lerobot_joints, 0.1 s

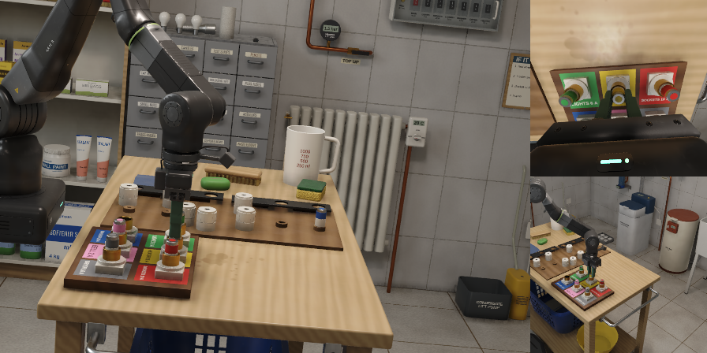R joints 36 44 81 0 55 -36, 455 -363 930, 0 0 -100, 1 -100 0, 22. Torso joints 475. Base. Camera 502 -1957 1447, 7 97 -24, 99 -4 10
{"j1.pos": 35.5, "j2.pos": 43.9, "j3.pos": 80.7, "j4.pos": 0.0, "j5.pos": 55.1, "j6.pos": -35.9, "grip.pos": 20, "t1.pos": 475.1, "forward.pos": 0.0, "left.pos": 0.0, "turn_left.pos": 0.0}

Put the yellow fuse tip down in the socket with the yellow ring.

{"j1.pos": 35.6, "j2.pos": 43.9, "j3.pos": 80.8, "j4.pos": 0.0, "j5.pos": 55.1, "j6.pos": -35.9, "grip.pos": 33, "t1.pos": 475.2, "forward.pos": 0.0, "left.pos": 0.0, "turn_left.pos": 0.0}
